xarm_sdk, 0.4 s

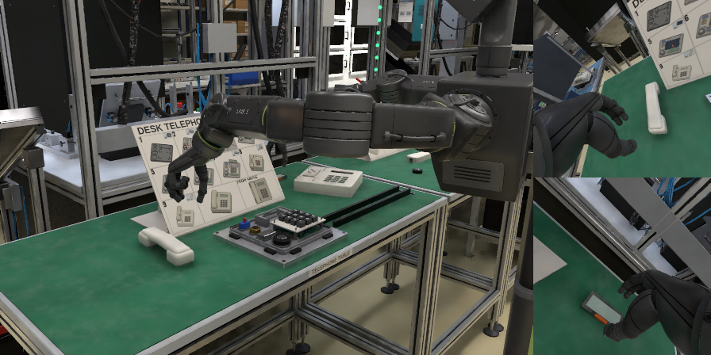R 728 -265 68, -1 0 -100, 98 -21 -1, 53, tips 13 7 105, 20 73 106, 5 72 106, -8 34 56, -18 33 50. L 542 400 171, -1 -2 -100, -97 -26 1, 31, tips 13 -17 104, 20 -61 105, 5 -62 105, -8 -34 56, -18 -33 50. Base. Camera -105 1139 506, 51 -81 -29, -85 -53 0
right.set_servo_cartesian([727.9, -264.6, 68.1, -179.4, -0.2, 77.9])
right.set_gripper_position(562)
right.move_thumb(12.7, 6.5, 104.7)
right.move_index(19.8, 72.7, 105.8)
right.move_middle(5.0, 72.3, 105.5)
right.move_ring(-8.1, 33.8, 55.7)
right.move_little(-18.0, 32.9, 50.4)
left.set_servo_cartesian([542.0, 399.6, 171.1, 179.2, -1.1, -75.2])
left.set_gripper_position(331)
left.move_thumb(12.6, -17.4, 104.4)
left.move_index(20.2, -61.3, 105.3)
left.move_middle(5.5, -61.5, 105.3)
left.move_ring(-8.5, -33.8, 55.5)
left.move_little(-18.3, -32.6, 50.3)
base.move(0.0, 0.0, 0.0)

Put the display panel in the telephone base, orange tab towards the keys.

right.set_servo_cartesian([730.8, -264.5, 65.2, -180.0, -0.2, 77.8])
right.set_gripper_position(567)
right.move_thumb(12.7, 6.1, 104.8)
right.move_index(19.8, 73.4, 105.4)
right.move_middle(5.0, 72.4, 105.5)
right.move_ring(-8.9, 33.4, 55.3)
right.move_little(-17.8, 32.9, 50.8)
left.set_servo_cartesian([541.7, 399.3, 171.3, 179.2, -1.2, -75.2])
left.set_gripper_position(333)
left.move_thumb(12.7, -17.3, 104.4)
left.move_middle(5.5, -61.6, 105.3)
left.move_ring(-8.5, -33.8, 55.3)
left.move_little(-18.2, -32.5, 50.3)
base.move(-0.1, 0.0, 0.0)
